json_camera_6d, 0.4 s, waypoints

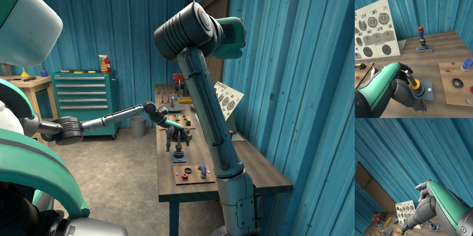R 90 -188 447, -8 -18 98, 98 -22 4, 72, tips 15 -12 123, 15 106 124, 6 43 74, -10 40 66, -21 39 59. L 5 129 855, 15 99 5, -85 15 -51, 64, tips 15 8 124, 15 -99 125, 6 -43 74, -10 -40 66, -21 -39 60. Camera 475, 2 -94 -35
{"right": {"position": [0.090, -0.188, 0.447], "rotation": [-0.206, -0.959, -0.196, 0.975, -0.218, 0.041], "gripper": 0.072, "thumb": [0.015, -0.012, 0.123], "index": [0.015, 0.106, 0.124], "middle": [0.006, 0.043, 0.074], "ring": [-0.010, 0.040, 0.066], "little": [-0.021, 0.039, 0.059]}, "left": {"position": [0.005, 0.129, 0.855], "rotation": [0.506, -0.037, -0.862, -0.849, 0.154, -0.505], "gripper": 0.064, "thumb": [0.015, 0.008, 0.124], "index": [0.015, -0.099, 0.125], "middle": [0.006, -0.043, 0.074], "ring": [-0.010, -0.040, 0.066], "little": [-0.021, -0.039, 0.060]}}

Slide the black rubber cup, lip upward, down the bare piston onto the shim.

{"right": {"position": [0.090, -0.188, 0.447], "rotation": [-0.207, -0.959, -0.196, 0.975, -0.218, 0.041], "gripper": 0.072, "thumb": [0.015, -0.012, 0.123], "index": [0.015, 0.106, 0.124], "middle": [0.006, 0.043, 0.075], "ring": [-0.010, 0.040, 0.066], "little": [-0.021, 0.039, 0.059]}, "left": {"position": [0.005, 0.060, 0.818], "rotation": [0.511, -0.134, -0.849, -0.832, 0.173, -0.527], "gripper": 0.035, "thumb": [0.015, -0.012, 0.125], "index": [0.015, -0.078, 0.126], "middle": [0.006, -0.043, 0.074], "ring": [-0.010, -0.040, 0.066], "little": [-0.021, -0.039, 0.060]}}
